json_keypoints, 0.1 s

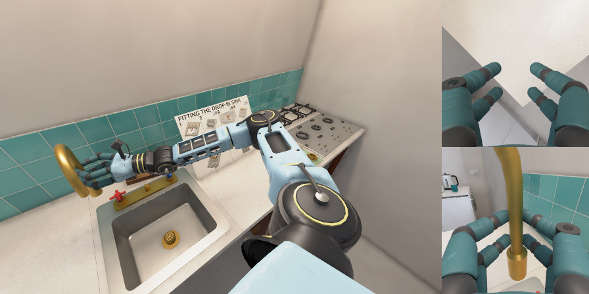R 596 -101 1126, 64 77 0, 77 -64 0, 11, tips 18 -13 129, 19 14 131, -19 15 131, -19 -12 131. L 454 251 1055, 45 2 -89, -85 -30 -44, 34, tips 18 25 131, 19 -25 131, -19 -25 131, -19 25 131. Base. Head -54 38. Camera 106 -71 1459, 46 -64 -61, -81 -59 0
{"right": {"points": [519.2, -193.3, 1126.2, 584.5, -91.4, 1125.9, 608.0, -111.2, 1126.1], "thumb": [18.4, -13.0, 129.5], "index": [18.6, 13.9, 130.5], "middle": [-18.6, 14.9, 130.6], "ring": [-18.6, -12.1, 130.7]}, "left": {"points": [399.5, 247.9, 1162.1, 431.2, 242.7, 1043.4, 477.0, 259.0, 1067.2], "thumb": [18.5, 25.3, 131.4], "index": [18.6, -25.0, 130.9], "middle": [-18.6, -25.2, 130.9], "ring": [-18.6, 24.9, 131.0]}, "base": [0.0, 0.0, 0.000], "head": [-0.942, 0.656]}

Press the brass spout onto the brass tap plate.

{"right": {"points": [518.2, -194.6, 1127.4, 587.6, -96.2, 1127.0, 602.9, -109.1, 1127.0], "thumb": [18.5, 12.4, 114.6], "index": [18.6, -27.5, 99.5], "middle": [-18.6, -27.4, 99.9], "ring": [-18.6, 29.0, 100.6]}, "left": {"points": [398.6, 246.6, 1162.9, 430.5, 241.4, 1044.2, 476.0, 257.5, 1067.9], "thumb": [19.0, 24.7, 131.5], "index": [18.6, -24.9, 131.0], "middle": [-18.6, -25.5, 130.8], "ring": [-18.6, 24.8, 131.1]}, "base": [-12.8, -46.5, -0.028], "head": [-0.940, 0.656]}
